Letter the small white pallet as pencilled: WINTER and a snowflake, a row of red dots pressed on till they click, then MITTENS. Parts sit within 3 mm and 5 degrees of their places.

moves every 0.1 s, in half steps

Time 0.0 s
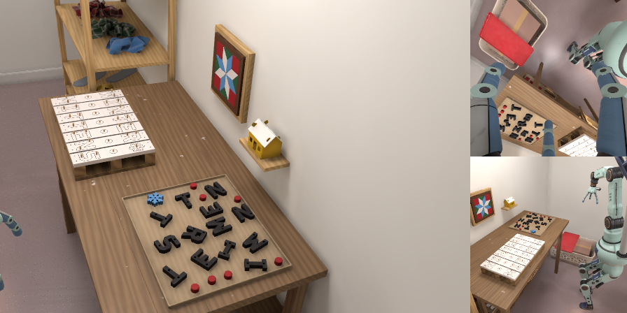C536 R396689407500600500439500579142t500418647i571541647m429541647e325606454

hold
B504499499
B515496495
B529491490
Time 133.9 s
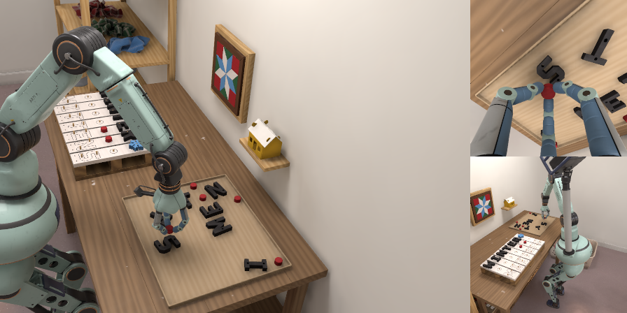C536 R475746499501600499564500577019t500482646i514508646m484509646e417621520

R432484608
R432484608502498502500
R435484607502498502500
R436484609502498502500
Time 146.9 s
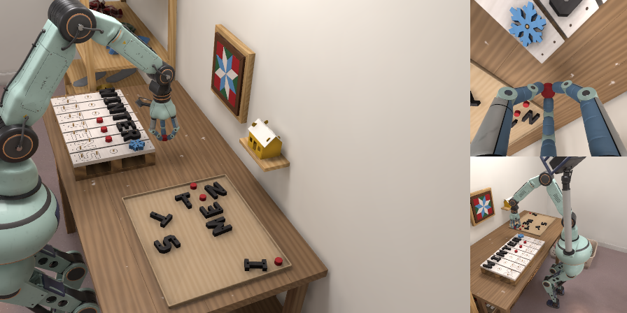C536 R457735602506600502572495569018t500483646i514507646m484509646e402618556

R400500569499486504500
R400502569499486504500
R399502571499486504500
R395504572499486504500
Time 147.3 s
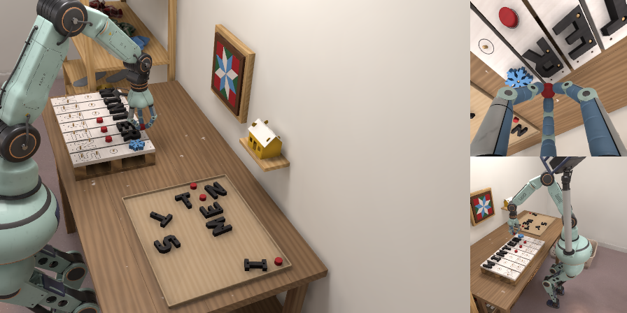C536 R435735617504600501564497576018t500483646i514508646m484509646e395616561

R395504570499486504500
R397502570499486504500
R397502570501488504500
R397502570501488504500
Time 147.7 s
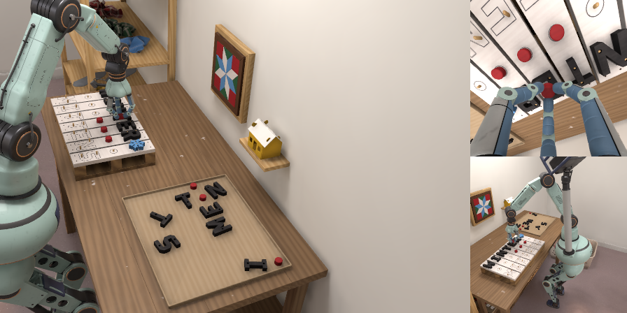C536 R412736633502600501556498583018t500483646i514508646m484509646e388618568

R399504571500490502500
R402508567500490502500
R416516558500492502500
R433522545500494502500
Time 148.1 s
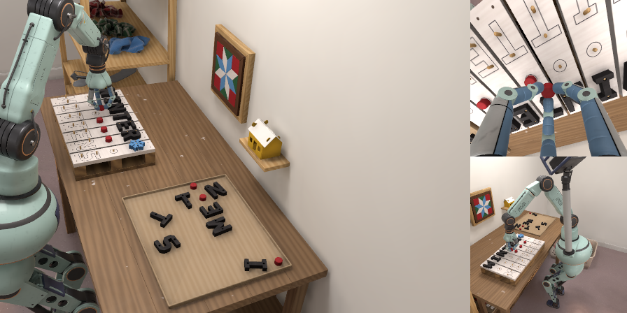C536 R390738647501600500550500587018t500483646i514508646m484509646e382622578

R459524528
R481524512502498502500i491493495
R495514503
hold
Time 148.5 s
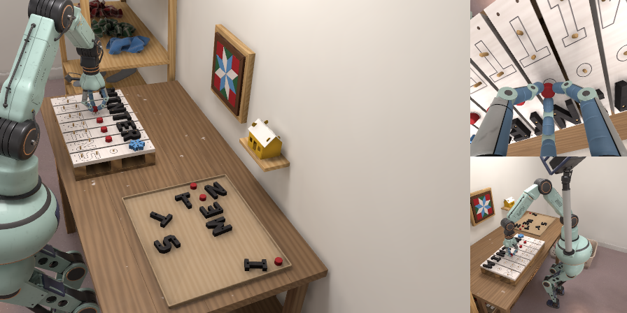C536 R384742651500600500548500587018t500483646i514507646m484509646e380625583

R502500500
hold
Ri490496495
R502504502
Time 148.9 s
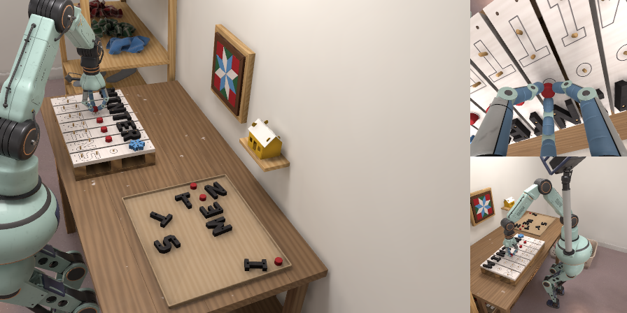C536 R385742651500600500548500587018t500483646i514508646m484509646e380625583

R501508504
R501510504
R502510502
R500510500
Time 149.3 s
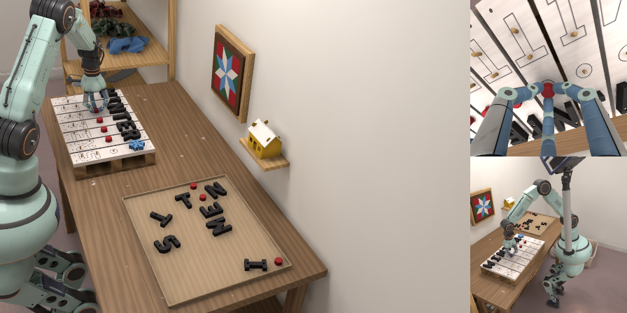C536 R385744652500600500548500587018t500482646i514509646m484508646e380626584

R500510500
R500508500i491493496
hold
hold
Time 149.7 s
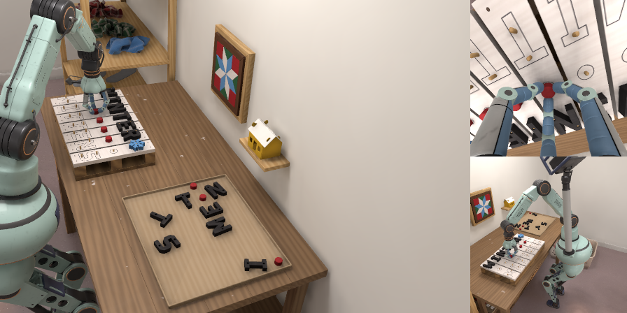C536 R385746652500600500548500587018t500482646i514508647m485508645e380627585

Rt500507497i492495496m508496497
Rt500503499i497499498m503499499
Rt500499500i500501500m499500500
Rt500497500i502502500m497501500
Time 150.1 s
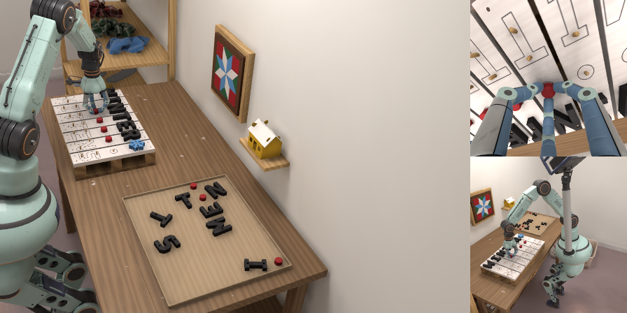C536 R385746652500600500548500587021t500481647i515509647m483509646e380626585

Rt500495500i504502500m496502500
hold
Ri504502500m499501500
Rm499501500
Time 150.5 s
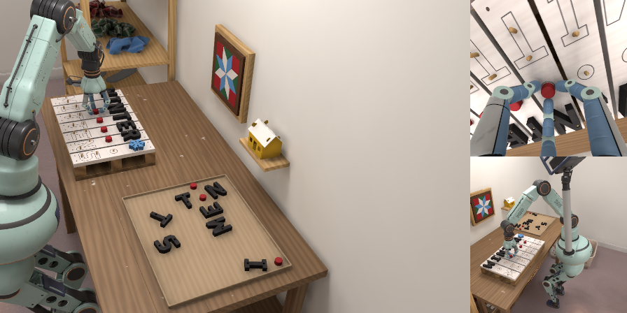C536 R385746652500600500548500587029t500477647i519511647m481511646e380627585

Rt500499500m499501501
Ri501501500
R500498500
R500488500
R502476500
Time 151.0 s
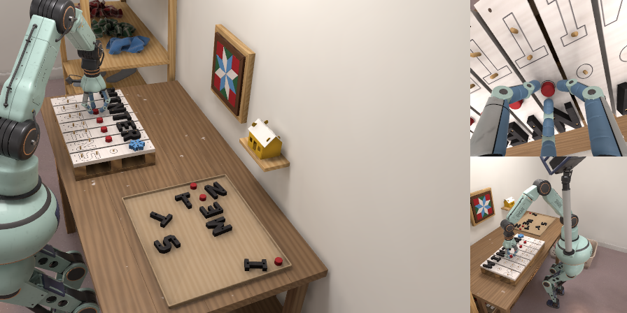C536 R385744652500600500548500587032t500476647i521512647m479512647e380626584

R508462493
R517454485
R542460464500502500500
R567472443
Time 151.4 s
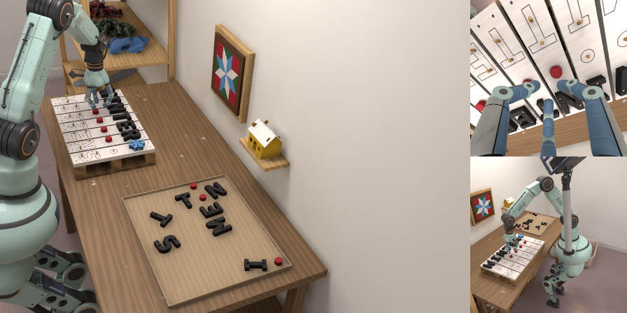C536 R392735646500600500549500587032t500476647i521512647m479512647e382621578

R587484428500504500500
R594494422
R597500418498504500500
R599502417498506500500
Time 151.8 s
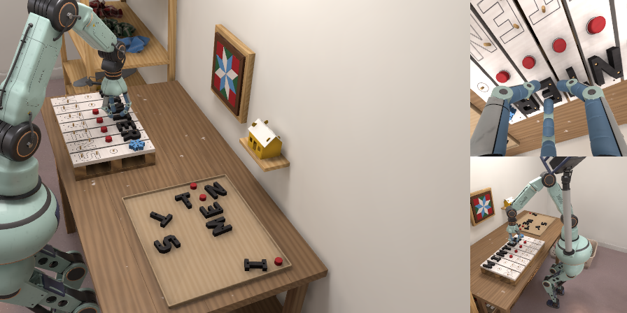C536 R413734628500600500552500586032t500476647i521512647m479512647e388616566

R597502418498506500500
R597502418498506498500
R599502419500506498500
R598502421
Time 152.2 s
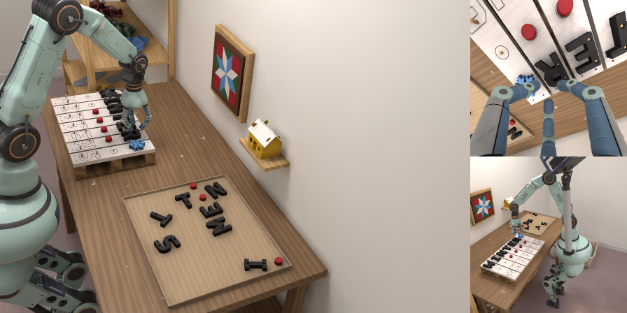C536 R435734610499600501556499583032t500476647i521512647m479512647e394615558

R599502419498504500500
R599502419498506500500
R599506419498506498500
R599512419498506498500
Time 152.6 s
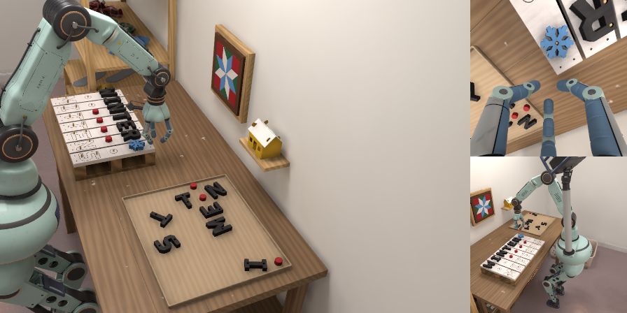C536 R456735592499600501559500581032t500476647i521512647m479512647e401616552

R598520421498506498500
R598528421498506498500
R596534422498506498500
R594540424
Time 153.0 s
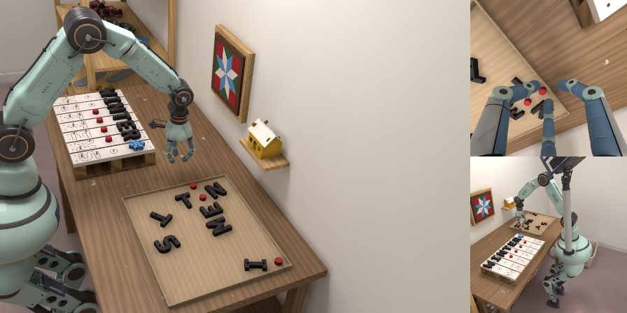C536 R477742574500600500562500578032t500476647i521512647m479512647e413622549

R592546423500504500500
R591548425500504500500
R581548435498504498500
R566546449
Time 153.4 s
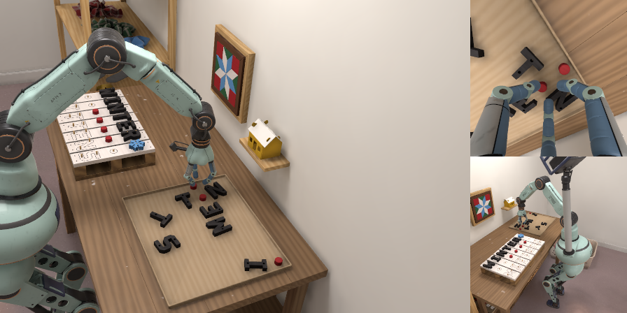C536 R496752558499600500564500577032t500476647i521512647m479512647e428633544

R539538469498502498500
R519528486
R509514496
R502506498
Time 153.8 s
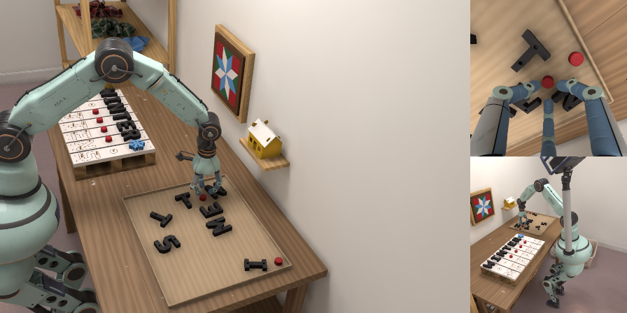C536 R500757555500600500565500576032t500476647i521512647m479512647e433639543

hold
hold
hold
hold
R500510500
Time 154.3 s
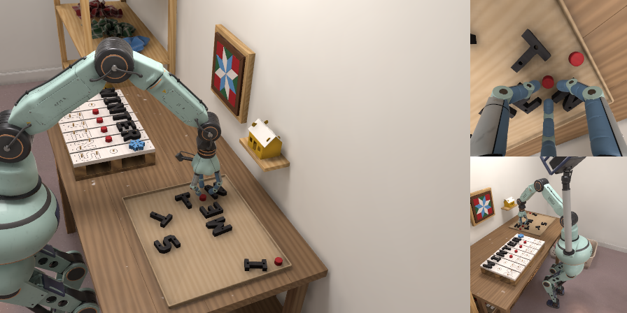C536 R500757555500600500565500576032t500476647i521512647m479512647e433639543

R498522500
R498526500
R500526500
R500520500
